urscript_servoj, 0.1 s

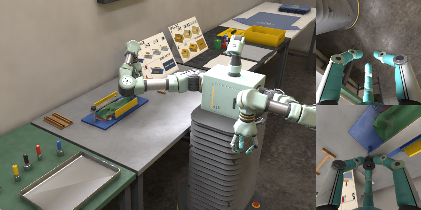R joints 87 41 65 114 25 142 40, 64 -613 932, -11 -4 -99, 32 -95 0, 24, tips 0 -18 146, 17 11 145, -18 11 146. L joints 112 48 -87 116 -112 126 117, 405 221 971, 0 0 -100, 0 100 0, 31, tips 0 23 147, 20 -12 147, -21 -12 146. Torso joints 217. Base. Camera 1580 598 1822, -73 -50 -48, -57 82 0
servoj([1.5100, 0.7098, 1.1260, 1.9852, 0.4388, 2.4722, 0.6960]) # right
rq_move(212) # right
set_thumb([0.000, -0.018, 0.146]) # right
set_index([0.017, 0.011, 0.145]) # right
set_middle([-0.018, 0.011, 0.146]) # right
servoj([1.9608, 0.8363, -1.5138, 2.0291, -1.9557, 2.1956, 2.0385]) # left
rq_move(199) # left
set_thumb([0.000, 0.023, 0.147]) # left
set_index([0.020, -0.012, 0.147]) # left
set_middle([-0.021, -0.012, 0.146]) # left
set_torso([0.217])
set_base([0.000, 0.000, 0.0000])

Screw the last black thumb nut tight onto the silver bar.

servoj([1.4439, 0.7483, 1.1288, 1.9188, 0.2546, 2.6855, 1.1132]) # right
rq_move(239) # right
set_thumb([0.000, -0.014, 0.144]) # right
set_index([0.012, 0.010, 0.143]) # right
set_middle([-0.010, 0.006, 0.143]) # right
rq_move(198) # left
set_middle([-0.021, -0.012, 0.147]) # left
